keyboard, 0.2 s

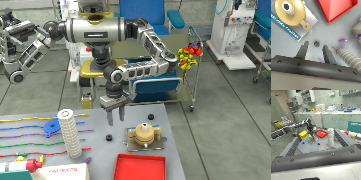R -423 468 956, 77 13 -63, -63 -1 -78, 110. L -92 748 764, 0 98 -19, -78 -12 -61, 45. Camera 867, -1 61 79, 100 2 0

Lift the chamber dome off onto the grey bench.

L> d48 r10 s4 k8 e15 l5
